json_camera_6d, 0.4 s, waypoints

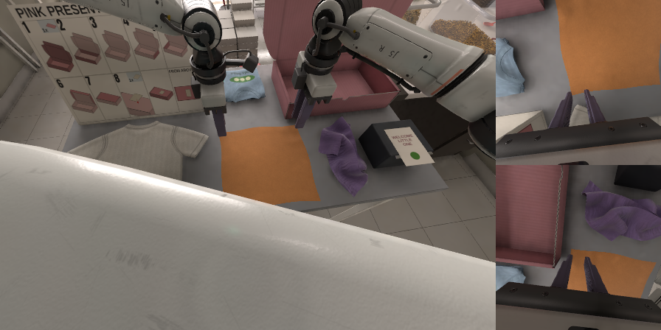R 151 -138 535, 0 46 89, 14 88 -46, 30. L -78 -111 521, 0 47 89, 14 88 -46, 30. Base. Head 15 62. Camera 1264, 0 -47 -88
{"right": {"position": [0.151, -0.138, 0.535], "rotation": [0.990, -0.121, 0.068, 0.138, 0.878, -0.459], "gripper": 0.030}, "left": {"position": [-0.078, -0.111, 0.521], "rotation": [0.991, -0.120, 0.065, 0.137, 0.877, -0.461], "gripper": 0.030}, "base": [0.000, 0.000, 0.000], "head": [0.263, 1.084]}

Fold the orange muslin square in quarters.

{"right": {"position": [0.152, -0.125, 0.564], "rotation": [0.990, -0.121, 0.068, 0.139, 0.878, -0.458], "gripper": 0.030}, "left": {"position": [-0.079, -0.098, 0.550], "rotation": [0.989, -0.131, 0.063, 0.145, 0.875, -0.462], "gripper": 0.030}, "base": [0.000, 0.000, 0.000], "head": [0.262, 1.083]}
